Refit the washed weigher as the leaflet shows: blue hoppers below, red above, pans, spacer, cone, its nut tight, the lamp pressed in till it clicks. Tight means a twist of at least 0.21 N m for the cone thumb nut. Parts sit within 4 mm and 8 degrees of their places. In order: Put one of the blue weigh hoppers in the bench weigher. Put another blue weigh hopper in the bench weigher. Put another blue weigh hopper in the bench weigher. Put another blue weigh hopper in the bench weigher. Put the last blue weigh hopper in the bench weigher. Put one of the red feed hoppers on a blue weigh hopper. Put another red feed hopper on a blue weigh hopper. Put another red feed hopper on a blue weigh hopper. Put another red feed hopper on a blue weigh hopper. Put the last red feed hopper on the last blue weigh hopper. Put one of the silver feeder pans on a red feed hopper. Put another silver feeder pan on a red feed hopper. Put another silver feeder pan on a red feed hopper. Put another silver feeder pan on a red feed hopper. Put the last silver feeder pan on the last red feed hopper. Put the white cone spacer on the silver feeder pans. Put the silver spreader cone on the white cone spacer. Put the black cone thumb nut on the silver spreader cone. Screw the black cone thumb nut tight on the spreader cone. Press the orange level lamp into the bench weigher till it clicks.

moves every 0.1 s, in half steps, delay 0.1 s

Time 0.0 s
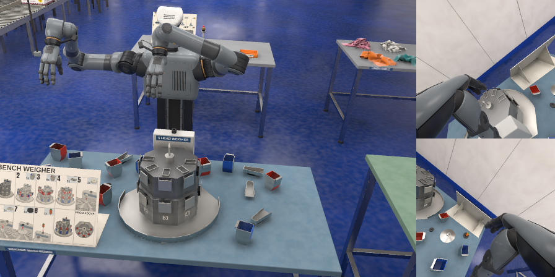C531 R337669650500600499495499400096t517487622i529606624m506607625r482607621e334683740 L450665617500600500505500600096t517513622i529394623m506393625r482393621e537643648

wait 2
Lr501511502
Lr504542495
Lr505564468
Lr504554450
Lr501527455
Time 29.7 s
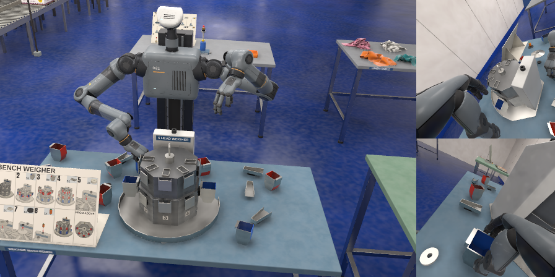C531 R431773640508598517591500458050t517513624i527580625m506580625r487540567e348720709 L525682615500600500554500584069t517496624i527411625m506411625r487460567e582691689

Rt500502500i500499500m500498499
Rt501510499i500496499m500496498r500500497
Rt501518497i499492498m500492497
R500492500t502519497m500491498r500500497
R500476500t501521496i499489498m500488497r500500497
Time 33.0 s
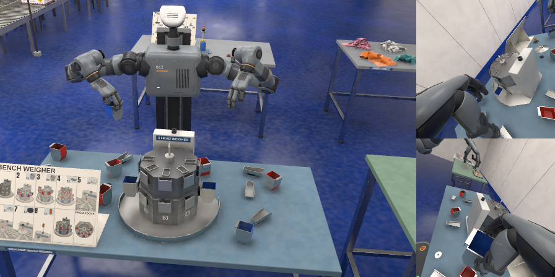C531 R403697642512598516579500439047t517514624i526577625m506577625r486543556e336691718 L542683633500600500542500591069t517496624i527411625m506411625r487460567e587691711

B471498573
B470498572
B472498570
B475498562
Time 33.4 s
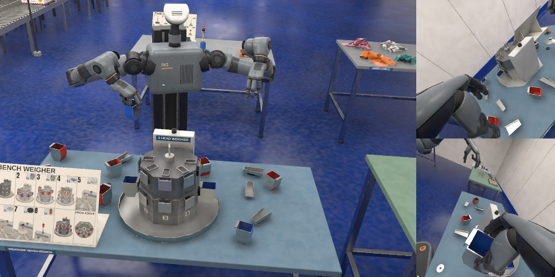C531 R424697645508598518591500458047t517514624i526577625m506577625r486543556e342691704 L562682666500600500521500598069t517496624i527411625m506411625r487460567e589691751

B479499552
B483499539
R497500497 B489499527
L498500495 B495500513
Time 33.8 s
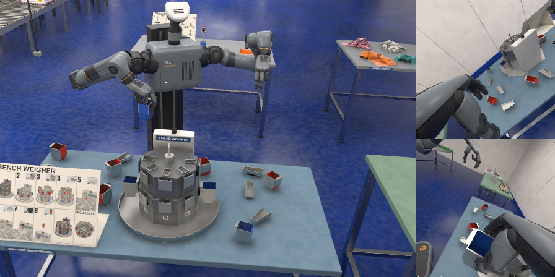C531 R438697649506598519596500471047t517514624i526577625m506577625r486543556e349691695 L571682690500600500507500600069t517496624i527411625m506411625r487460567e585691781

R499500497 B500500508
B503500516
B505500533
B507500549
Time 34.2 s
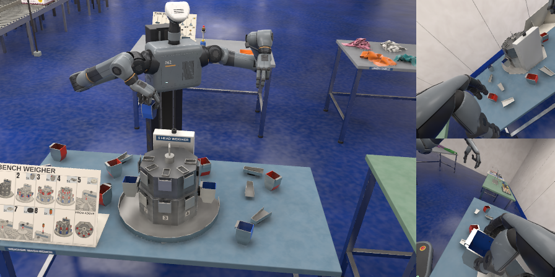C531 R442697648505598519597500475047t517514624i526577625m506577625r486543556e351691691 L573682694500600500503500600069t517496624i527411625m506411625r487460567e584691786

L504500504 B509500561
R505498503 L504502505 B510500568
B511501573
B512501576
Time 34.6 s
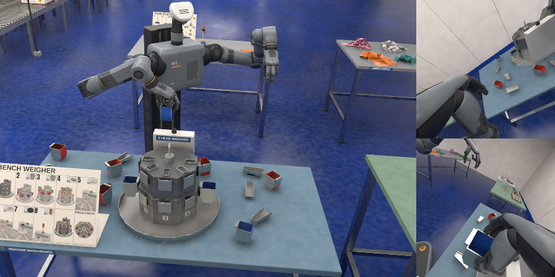C531 R466697645501598520600500493047t517514624i526577625m506577625r486543556e366691672 L587683714500600500485500599069t517496624i527411625m506411625r487460567e581691804

B511501574
B510501568
B509500562
L499498501 B508500552
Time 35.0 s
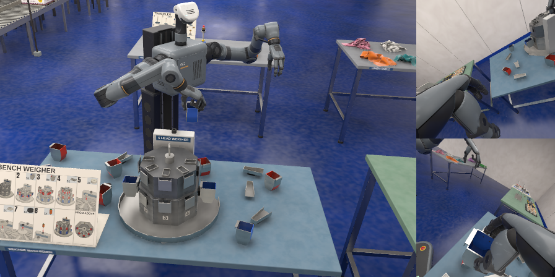C531 R494697646497598520599500514047t517514624i526577625m506577625r486543556e391691651 L597683739500600500464500593069t517496624i527411625m506411625r487460567e572691826

B506500539
L499498498 B504500525
R496498498 L498498497 B502500510
hold
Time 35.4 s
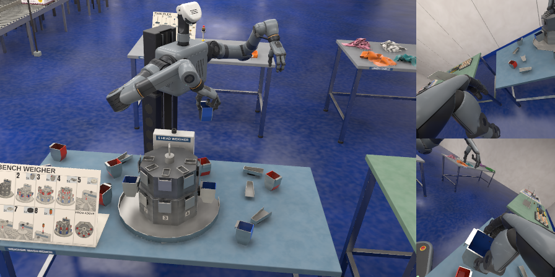C531 R508697648495598519597500525047t517514624i526577625m506577625r486543556e407691642 L601683752500600500454500589069t517496624i527411625m506411625r487460567e565691838

hold
hold
Rt501521496
hold
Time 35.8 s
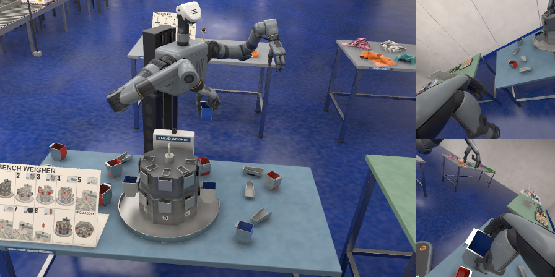C531 R507697648495598519597500524047t517514624i526577625m506577625r486543556e408691642 L600682751500600500454500589069t517496624i527411625m506411625r487460567e565691838

hold
hold
E498500
E483499
E455498
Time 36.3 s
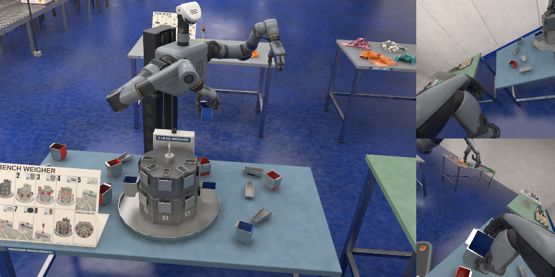C531 R507697648495598519597500524047t516514624i526577625m506577625r486543556e408691642 L600682751500600500455500589069t517496624i527411625m506411625r487460567e565691838

E421497
E390497
E371496
E366496
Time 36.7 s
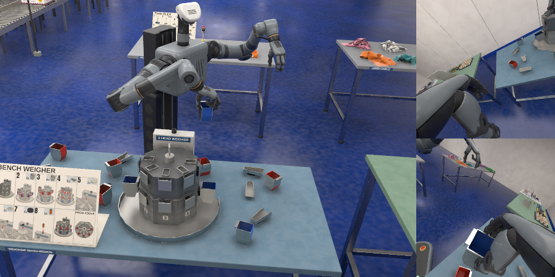C531 R507697648495598519597500524047t516514624i526577625m506577625r486543556e408691642 L600682751500600500455500589069t517496624i527411625m506411625r487460567e565691838

E377496
E402497
E437498
hold
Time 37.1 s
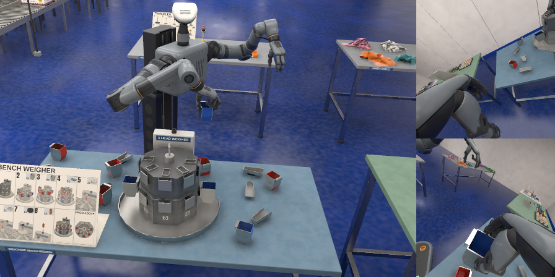C531 R507697648495598519597500524047t516514624i526577625m506577625r486543556e408691642 L600682751500600500455500589069t517496624i527411625m506411625r487460567e565691838

hold
hold
hold
hold
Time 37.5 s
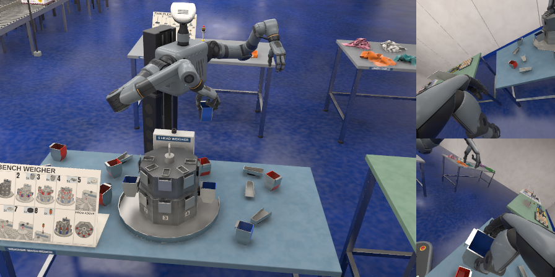C531 R507697648495598519597500524047t516514624i526577625m506577625r486543556e408691642 L600682751500600500455500589069t517496624i527411625m506411625r487460567e565691838

hold
R486490476500506500500
R473480449500514500500
R459474429500522500500
R452470415500530500500
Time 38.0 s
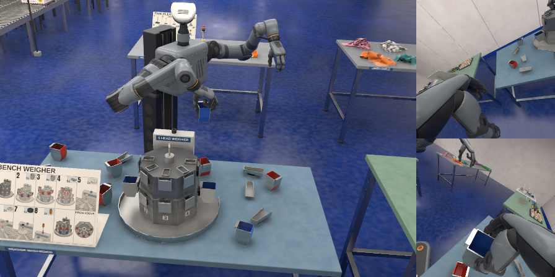C531 R503694641497598520598500518047t516514624i526577625m506577625r486543556e407693643 L600682752500600500455500589069t517496624i527411625m506411625r487460567e565691838

R444468409500534502500
R442468409500534502500
R438470409498536502500
R434472411498538502500e482494512
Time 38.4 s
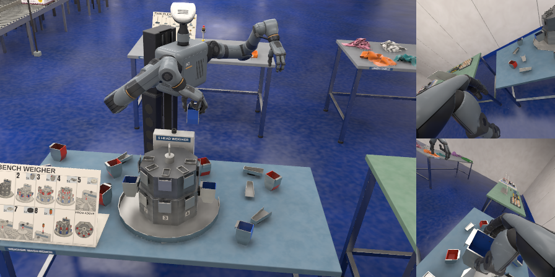C531 R491688622502598520600500493047t516514624i526577625m506577625r486543556e404695645 L600682751500600500455500589069t517496624i527411625m506411625r487460567e565691838

R428476417500538500500
R421480421500538500500
R415488422498540502500
R415496424498540502500
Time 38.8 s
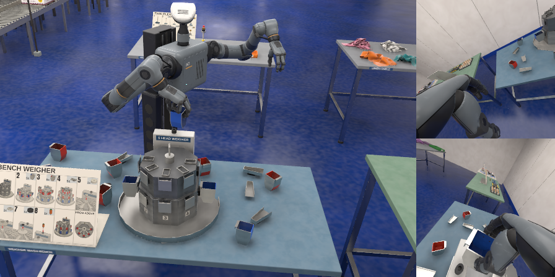C531 R475683604508598519594499465047t516514623i526577625m506577625r486543556e401695648 L600682751500600500455500589069t517496624i527411625m506411625r487460567e565691838

R419508422498538502500t503521497
R426518417498536502500
R434526413500536502500e490494508
R440532411500534502500e492490504
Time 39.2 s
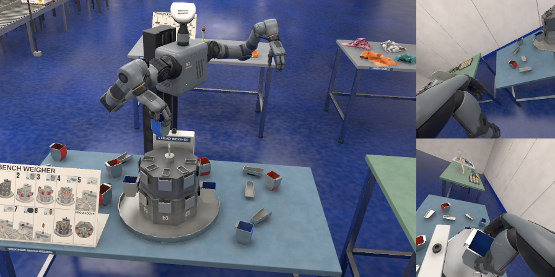C531 R459686586512598516580500440047t517514624i526577625m506577625r486543556e398697651 L600682751500600500455500589069t517496624i527411625m506411625r487460567e565691838

R442536409498528502500e498488498
R446540409498522502500
R450544407
R454548407
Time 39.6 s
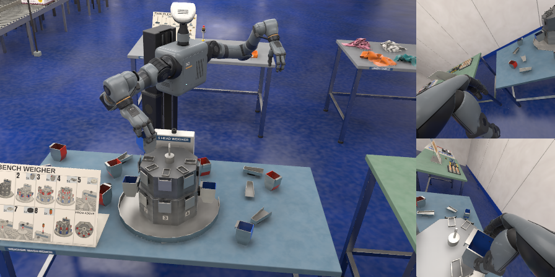C531 R446694567515598515567501426047t517514624i526577625m506577625r486543556e398694650 L600682751500600500455500589069t517496624i527411625m506411625r487460567e565691838

R458558413
R461570421
R467582433
R473592447
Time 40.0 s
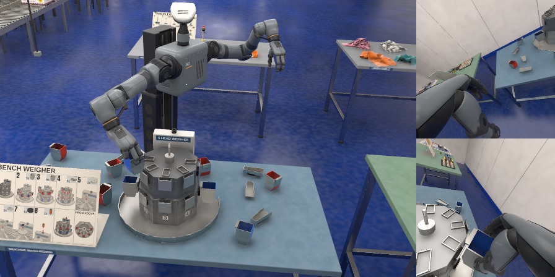C531 R437708549515598515567501426047t517514624i526577625m506577625r486543556e404689643 L600682751500600500455500589069t517496624i527411625m506411625r487460567e565691838

R483602468
R490608484
R498608500e502544512
R504602512e492546522
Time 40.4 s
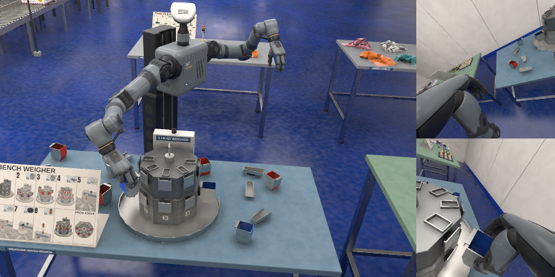C531 R434728543515598515567501426047t517514624i526577625m506577625r486543556e410693640 L600682751500600500455500589069t517496624i527411625m506411625r487460567e565691838

R506588518e490542524
R508566518
R506536512
hold
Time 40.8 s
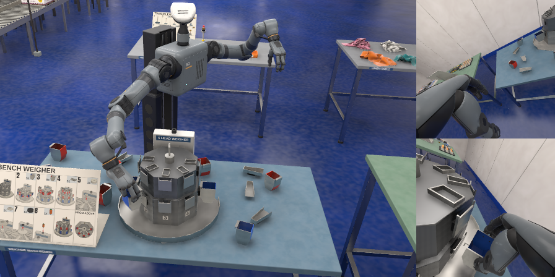C531 R435748546515598514567501426047t517514624i526577625m506577625r486543556e409702644 L600682751500600500455500589069t517496624i527411625m506411625r487460567e565691838

hold
hold
hold
R508506510498500498500
R518516518496500496500
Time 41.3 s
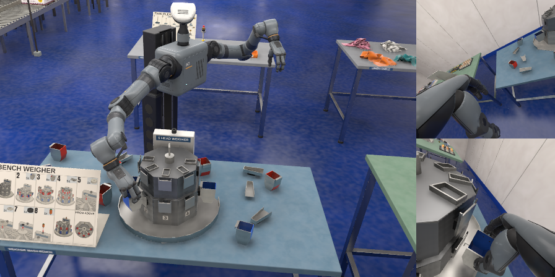C531 R436748547515598513567500426047t517514624i526577625m506577625r486543556e409702645 L600682751500600500455500589069t517496624i527411625m506411625r487460567e565691838

R516520516t501521496i500490498
R508518508
R504522504
R502524500
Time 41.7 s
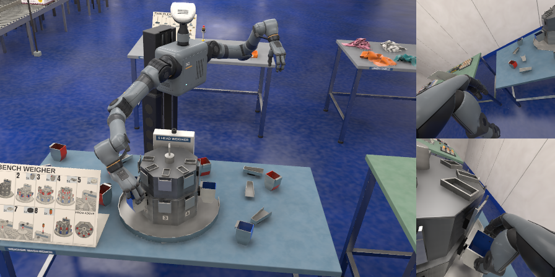C531 R438753549516598512567498426047t517514623i526577625m506577625r486543556e407706649 L600682751500600500455500589069t517496624i527411625m506411625r487460567e565691838

R500520500
R500516500
R498510500
hold
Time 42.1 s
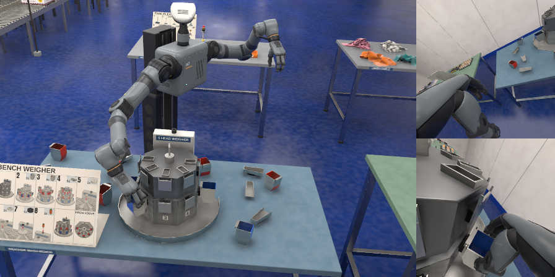C531 R438757549516598512567498426047t516514623i526577624m506577625r486543556e408708649 L600682751500600500455500589069t517496624i527411625m506411625r487460567e565691838

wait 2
Rt501511499i500495500m500495499
R500496500t500499500i500499500m500499500
R500490500i500501500m500501500
R500482500t500499500i500502500m500502500
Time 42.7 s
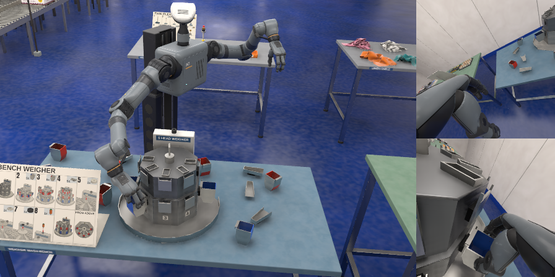C531 R438757549516598512567498426048t516513624i526578625m506577625r486543556e408708648 L600682751500600500455500589069t517496624i527411625m506411625r487460567e565691838

R498468500t500499500i500503500m500503500
R494456502500502502500t500498500i500503500m500503500
R482440516498512504500t500493500i501508500m500509500r500498504
R469426531496522506500t501492500i501509500m500510499r500497506
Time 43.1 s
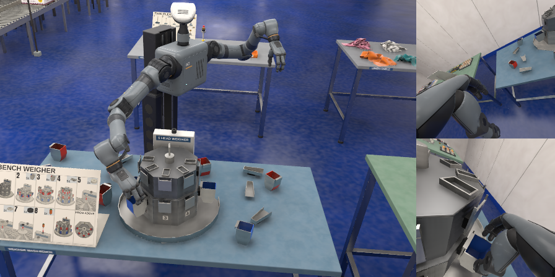C531 R438751549516598512566498425053t516511624i527580625m506580625r486543556e406706649 L600682751500600500455500589069t517496624i527411625m506411625r487460567e565691838

R455422547494530508500t501494500r500498507
R449426555494534508500m500503499r500499506
R443442561496536508500r500500505
R439460563498536510500
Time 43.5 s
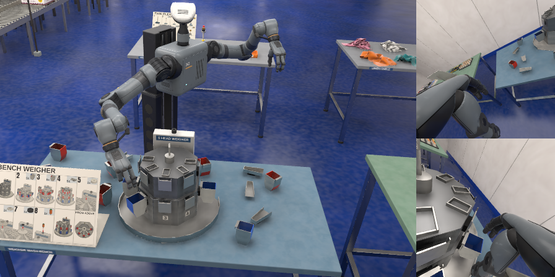C531 R429735558512599504550498413069t517504624i527589625m506590624r487540563e392705662 L600682752500600500455500589069t517496624i527411625m506411625r487460567e565691838

R437484563498534510500
R437502561498534510500t500501500
R435518561500536510500
R439528557500536510500e483510572
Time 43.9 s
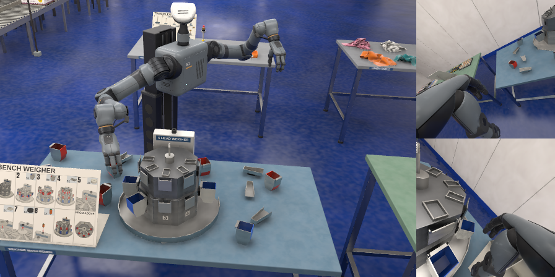C531 R415730571506600499526498403069t517503624i527589625m506589624r487540566e384707679 L600682751500600500455500589069t517496624i527411625m506411625r487460567e565691838

R439534551500534512500
R439534547502534512500
R435532543502536512500e503522548
R431532537502536510500e517538538
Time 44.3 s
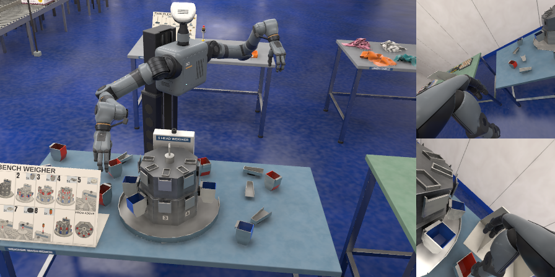C531 R402737583498600498499498400069t517504624i527589625m506589624r487540566e381710693 L600682751500600500455500589069t517496624i527411625m506411625r487460567e565691838

R429530531502534510500e517534528
R427526527504534512500
R424524521506534512500
R422522517504534510500
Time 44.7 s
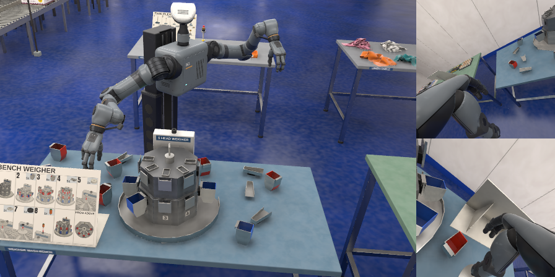C531 R388742589491600501476498403069t517504624i527589625m506589624r487540566e384716700 L600682751500600500455500589069t517496624i527411625m506411625r487460567e565691838

R420520513504536510500
R418518508506536510500
R416518510506536510500
R416520516506534510500
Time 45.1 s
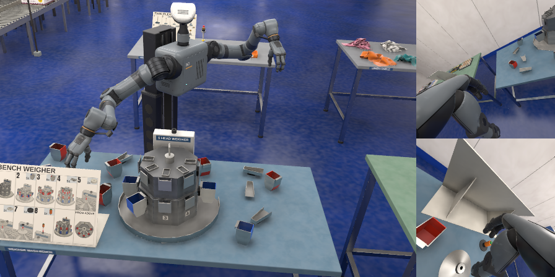C531 R368747593484598509448499414069t517504624i527589625m506589624r487540566e384716700 L600682752500600500455500589069t517496624i527411625m506411625r487460567e565691838

R414520524508534510500e496492488
R413520528508536508500e496490488
R411522534508536508500e496492488
R413526538508534508500e498494488
